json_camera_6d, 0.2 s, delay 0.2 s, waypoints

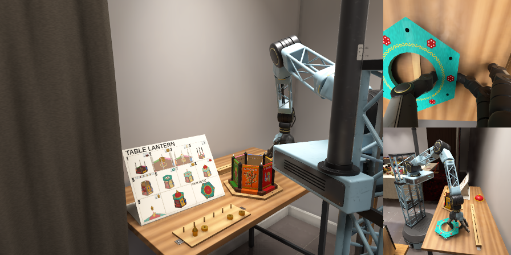R 544 201 1600, 2 98 22, -65 -15 74, 38, tips 0 -32 175, 30 100 174, 0 29 178, -30 105 172. Base. Camera 1377, -2 -98 -21
{"arm": {"position": [0.544, 0.201, 1.600], "rotation": [-0.757, 0.153, -0.635, -0.653, -0.153, 0.742], "gripper": 0.038, "thumb": [0.000, -0.032, 0.175], "index": [0.030, 0.100, 0.174], "middle": [0.000, 0.029, 0.178], "ring": [-0.030, 0.105, 0.172]}, "base": [0.000, 0.000, 0.000]}

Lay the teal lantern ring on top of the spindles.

{"arm": {"position": [0.543, 0.146, 1.588], "rotation": [-0.761, 0.151, -0.631, -0.648, -0.152, 0.746], "gripper": 0.024, "thumb": [0.000, -0.009, 0.167], "index": [0.030, 0.095, 0.176], "middle": [0.000, -0.007, 0.163], "ring": [-0.030, 0.107, 0.171]}, "base": [-0.001, 0.000, -0.001]}
